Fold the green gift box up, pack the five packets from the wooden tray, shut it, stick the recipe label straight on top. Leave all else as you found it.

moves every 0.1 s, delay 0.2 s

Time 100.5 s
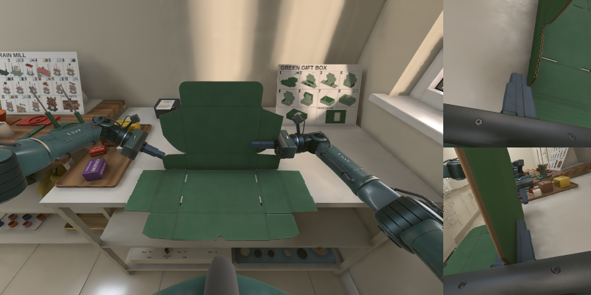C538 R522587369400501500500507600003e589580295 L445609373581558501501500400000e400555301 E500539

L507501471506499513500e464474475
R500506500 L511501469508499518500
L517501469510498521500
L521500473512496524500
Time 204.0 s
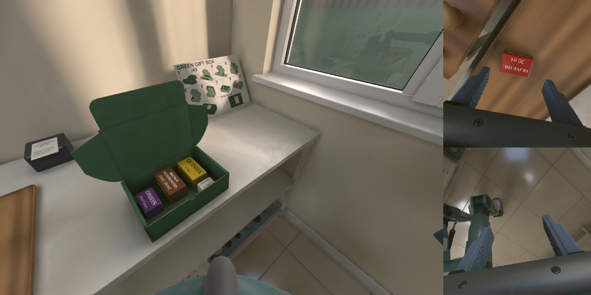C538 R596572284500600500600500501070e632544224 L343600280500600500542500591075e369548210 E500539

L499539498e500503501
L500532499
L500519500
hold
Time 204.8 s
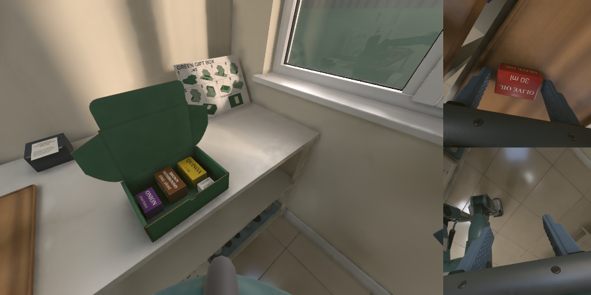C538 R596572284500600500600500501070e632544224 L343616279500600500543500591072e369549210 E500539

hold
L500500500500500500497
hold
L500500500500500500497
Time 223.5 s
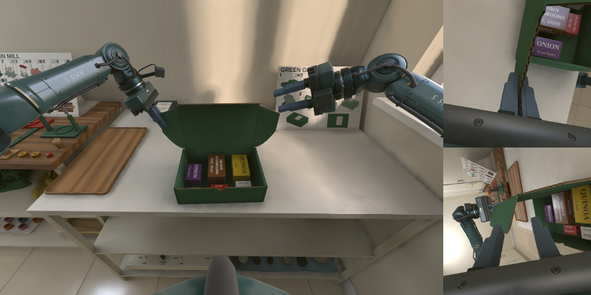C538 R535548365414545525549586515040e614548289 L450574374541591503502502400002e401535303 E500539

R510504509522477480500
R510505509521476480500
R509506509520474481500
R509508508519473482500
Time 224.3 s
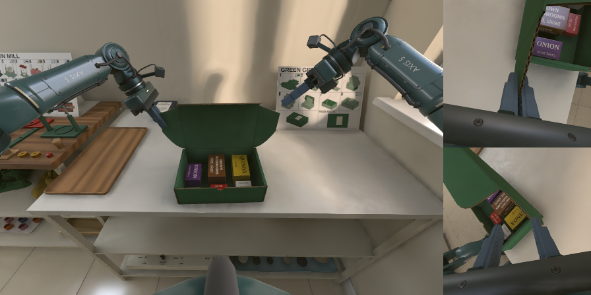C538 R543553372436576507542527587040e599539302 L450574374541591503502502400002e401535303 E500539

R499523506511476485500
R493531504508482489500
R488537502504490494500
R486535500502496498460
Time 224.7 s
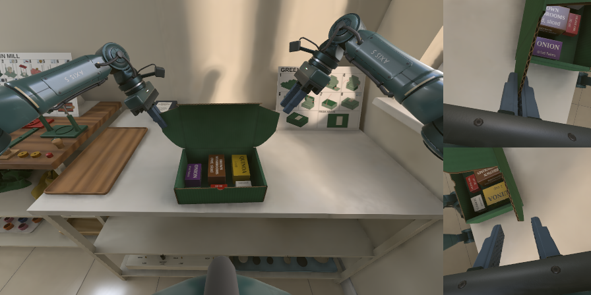C538 R544560375455589501507502600040e591535307 L450574374541591503502502400002e401535303 E500539

R490522500
hold
hold
hold
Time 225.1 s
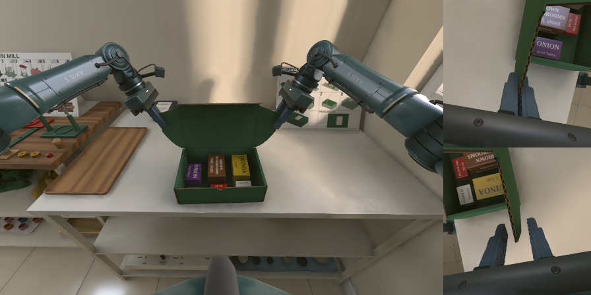C538 R539573376460591501497498600025e589541308 L450574374541591503502502400002e401535303 E500539

hold
R500500500
hold
hold
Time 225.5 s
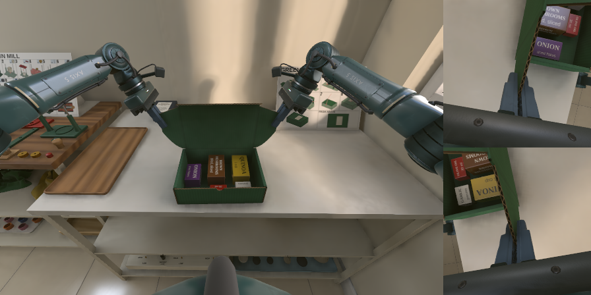C538 R539573376459591501497497600002e589541308 L450574374541591503502502400002e401535303 E500539

R498500494500514501500 L502500494500486500500
R496501489501528501500 L504500488501472499500
R495501486502533501500 L506501485502467499500e470495477
R493501486501533501500e524502483 L507501486501467499500
R491501486501533501500e518497487 L509501487501467498500
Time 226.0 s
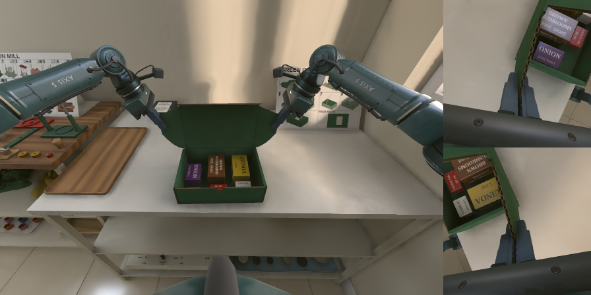C538 R539573373460591513523497597002e596543304 L451574371539591515528503404002e395535299 E500539

R489502487502533502500 L511501486502467498500
R488502487503533502500 L513502486502466498500
R487502487503533502500 L514502487502467497500
R485503487505533503500 L514503488504468496500
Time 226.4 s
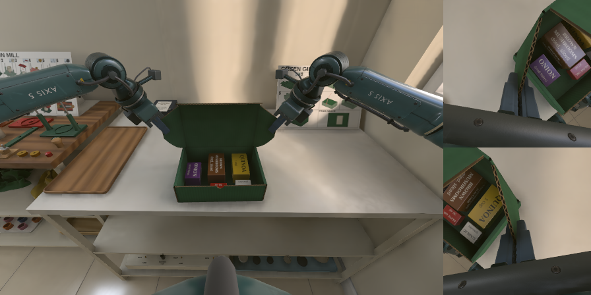C538 R535573366469589532566496575002e604542298 L454574365529589534570505429002e387532292 E500539

R485505488507532504500 L515505488506468496500
R484506488509531505500 L516507488508468494500
R484508488511530505500 L516508488510470494500
R486512487515526505500 L514513486514474494500
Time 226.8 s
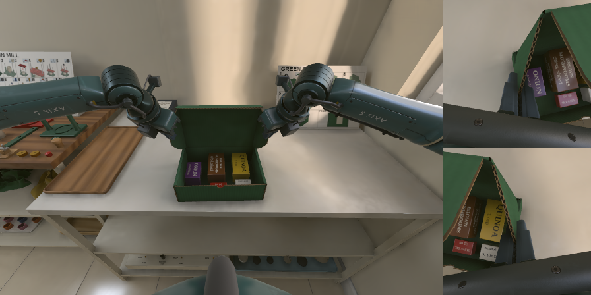C538 R530574361485585551594496535002e604542298 L460575359512585552595505470002e388529293 E500539

R490516485519520504500 L511517485518480494500
R495519485520511502500 L506519485519489496500
R498521487519504500500 L503521486518497498500e505511505
R500521488519500499500e501504498 L501522487517500500500e505506506
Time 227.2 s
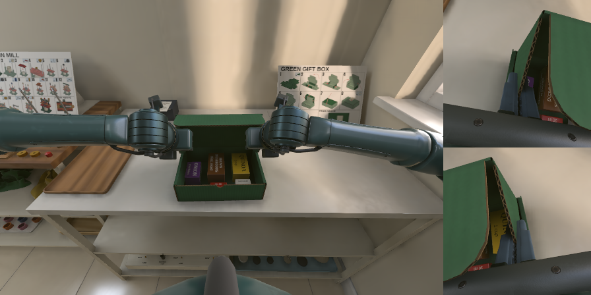C538 R525580354498569573600502500002e600546301 L465580354497568573600499505002e394532298 E500539

R500517491513500498500e498490503 L501517490512501500500e508503504
Re497490504 L501510494
hold
R500503500
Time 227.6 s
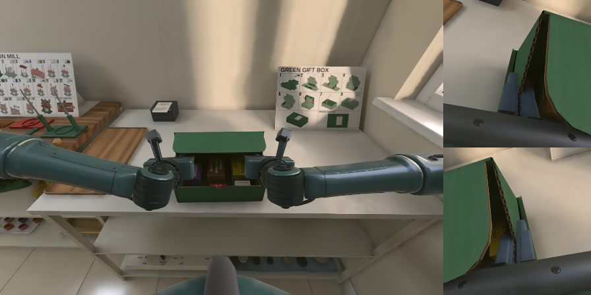C538 R525587350498548588600504500002e600550301 L465588350496548588600498506002e397537301 E500539

R500503500497500498522
hold
hold
hold
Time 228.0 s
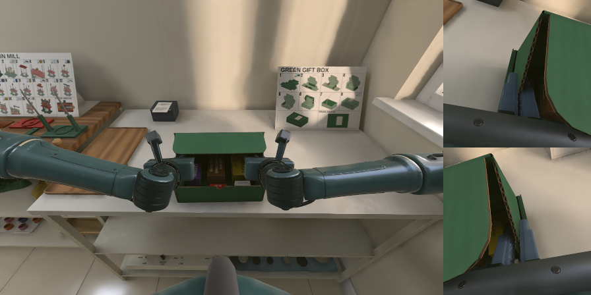C538 R525588350498549587600503500013e600550301 L465588349496548588600498506002e397537301 E500539

R501500501500500500526
R507507493494497499500
R516519480483493498500
R526514479476488497500
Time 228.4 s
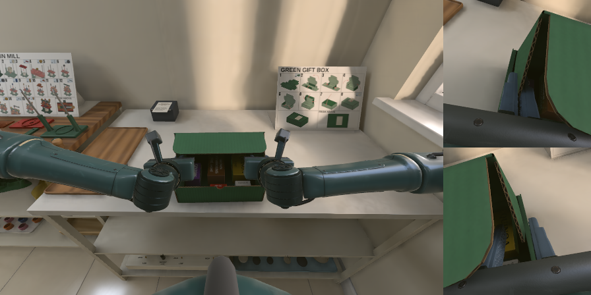C538 R526589349498553585600502502042e601549300 L465588349496548588600498506002e397537301 E500539

R535497488474483495500
R530473496476478494500
R514453499480474494500e517462478
R501442499484472494500e502464493
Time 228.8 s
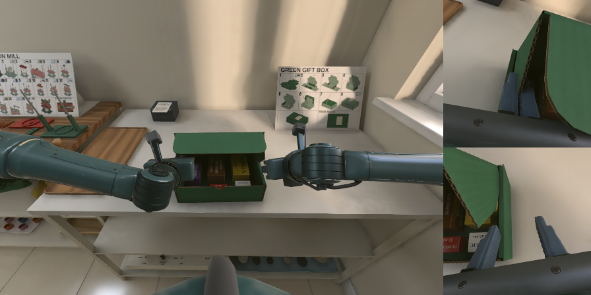C538 R537590343488576563598498521050e613543290 L465588349496548588600498506002e397537301 E500539

R497439498485471493500
R489445497485469491503
R475455499486466489500
R460471503488465487500
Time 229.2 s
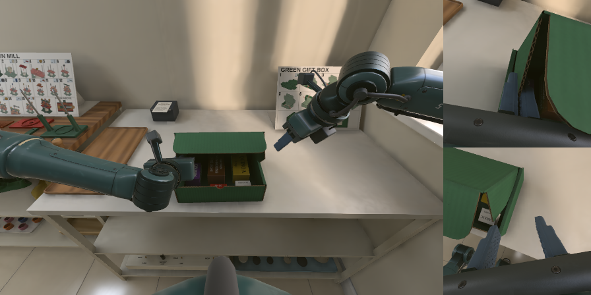C538 R537563343476591533577498563053e614525287 L465588349496548588600498506002e397537301 E500539

R448488506492467486500
R442500508494468487500
R441504508495469487500
R443507508495471488488
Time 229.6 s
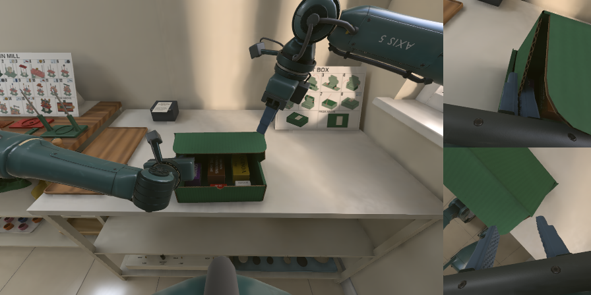C538 R517555345484598510537497593053e590518304 L465588349496548588600498506002e397537301 E500539

R447510507496473488500
R461517504497480491500
R481526499499490496500
R497525497
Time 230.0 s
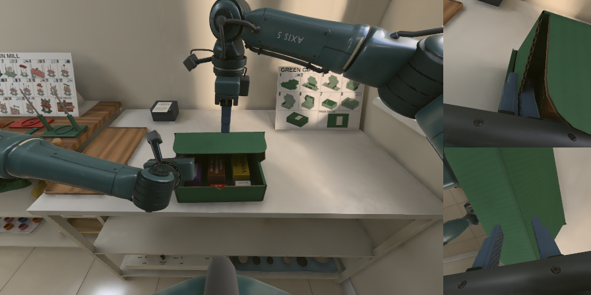C538 R496560347500600500499500600041e561517312 L466588349496548588600498506002e397537301 E500539

R501514498
hold
R500501500
hold
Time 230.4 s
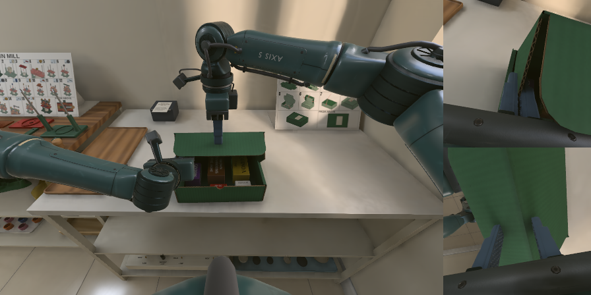C538 R495566346500600500497500600041e561520313 L465588349496548588600498506002e397537301 E500539

L500504499497501499522
hold
hold
L500500501
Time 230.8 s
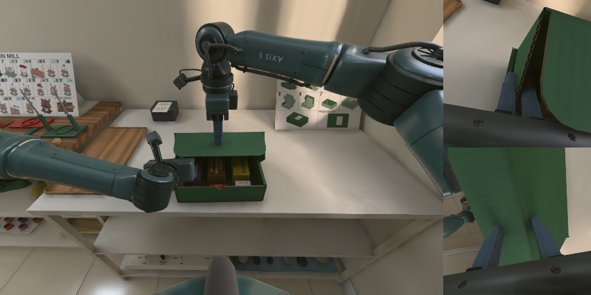C538 R495566346500600500497500600041e561520313 L465588349497550587600498505015e396537301 E500539

hold
hold
L496506494495502501536
L488517481486506501500
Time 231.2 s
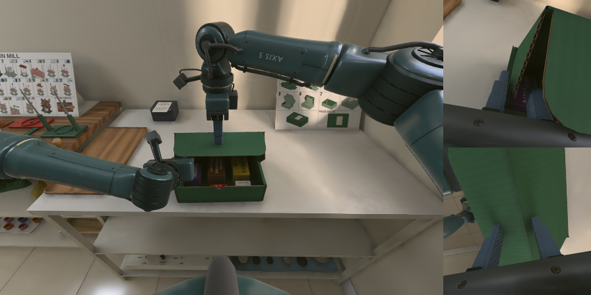C538 R495566346500600500497500600041e561520313 L465589349497550586600497505024e396537300 E500539

L474519480478510501540
L460510492474512501540
L456500509475510497540e461480453
L459492525479506491540e475484464
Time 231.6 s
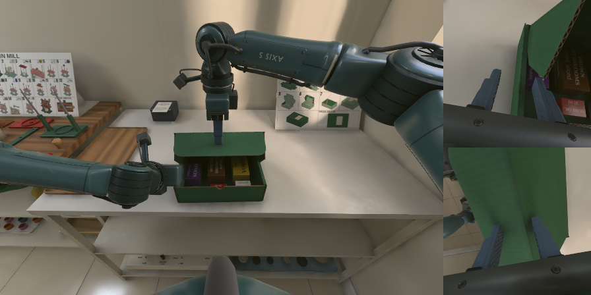C538 R495566346500600500497500600041e561520313 L458594343504569572600499495050e388536293 E500539

R500502499501500500508 L466489538481502488533
R500505498502500500500e503498499 L474491545482501488500
R500507497502500500500 L486496550484501490500
R500507496502500500500 L498503553486501492500
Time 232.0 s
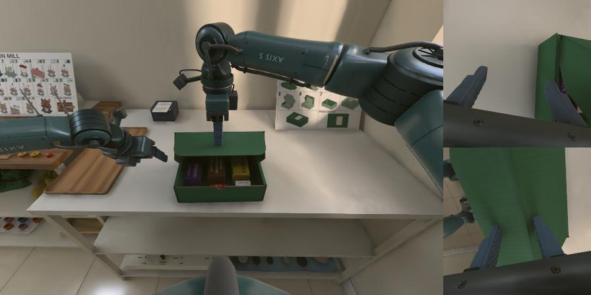C538 R495567346500600501497499600049e562520313 L440591358521587545598481491091e377529280 E500539

R500508497503500500500 L507508552488502494500
R500508497 L512510547489502496500
R501507497502500500506 L516511542491501497500
R501508497503500500500 L530514532492501498500
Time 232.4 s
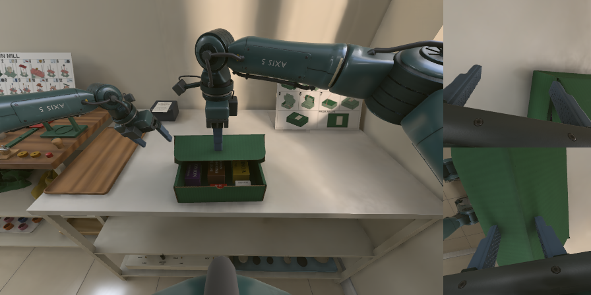C538 R495569344500600505497495600050e564520313 L441593379531591528595470493097e392532297 E500539

R500508497503500500500 L544518521492500498500
R500508497503500500500 L554519507493500499500
R500508498503500500500 L556518496496500500500
R500509498503500500500 L555516490497500501500
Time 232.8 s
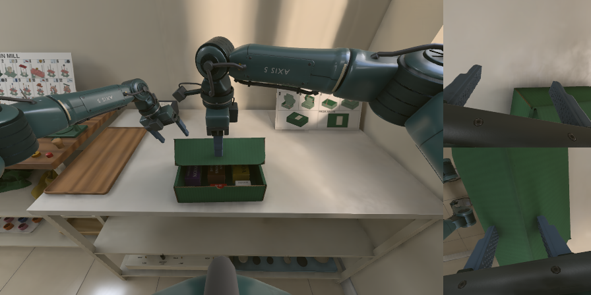C538 R495572343500600509497491600056e565520312 L454598389534592518594466496097e409537308 E500539

R500509497503500500500 L550515487497500501500
R500509498502500500500 L540512484
R500509498502500500500 L528509482
L514504488
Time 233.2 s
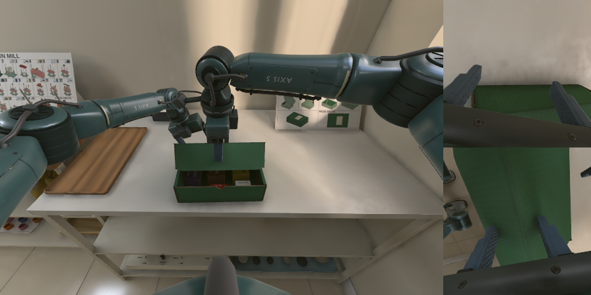C538 R495575342499599514497486599056e567521312 L478605384534593514594466498097e423540313 E500539

hold
L500500500
hold
R500503501501500500497
R501508501507500500500
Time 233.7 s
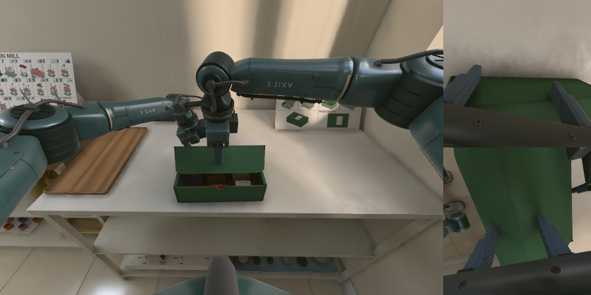C538 R495576342499599515497485599056e567521312 L482606381534593514594466498097e423540313 E500539

R501513502513500500490
R502515504516500500500
R502515505516500500495
R501514507517500500500
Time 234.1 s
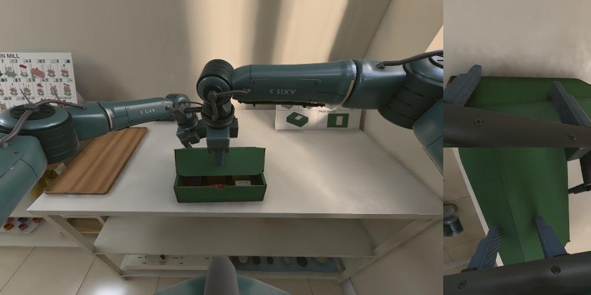C538 R495579342499596528497472596046e569521312 L482606381534593514594466498097e423540313 E500539

R501514509516500500503
R500515505510500500500
R500516500503501500505
R500518498499501499500
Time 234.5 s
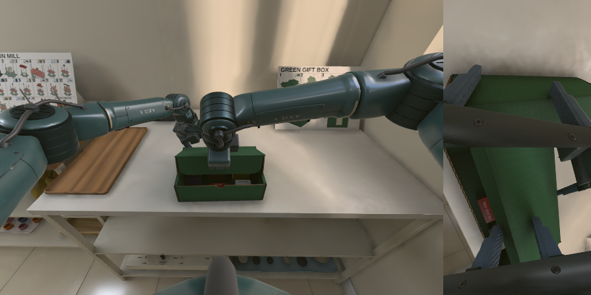C538 R495584344498588547497453588045e570522312 L482606381534593514594466498097e423540313 E500539

R500517498497500499500
R500512499497500500500
hold
hold
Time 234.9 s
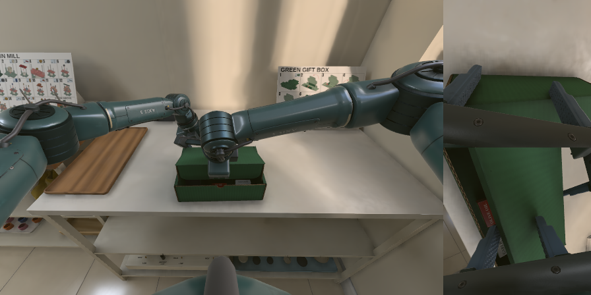C538 R495591342498588548497452588052e569525313 L482606381534593514594466498097e423540313 E500539

hold
R501511493494500500521
R501520487489500500500
R501525486489500499500
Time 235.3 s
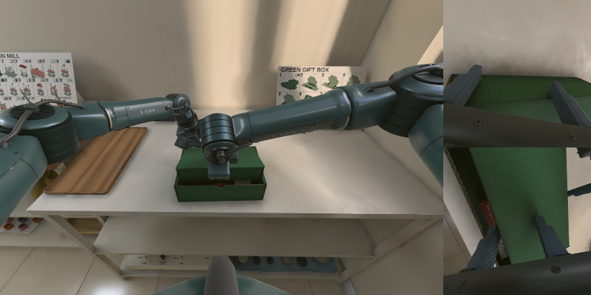C538 R495591342498588547497453588052e569525313 L482606381534593514594466498097e423540313 E500539

R501525490491500499500e499510502
R501527491
hold
hold
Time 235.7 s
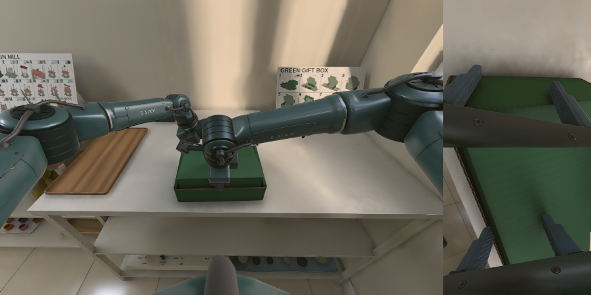C538 R495596339498593536497464593069e569528314 L482606381534593514594466498097e422540313 E500539

hold
hold
R501518500
R500512500
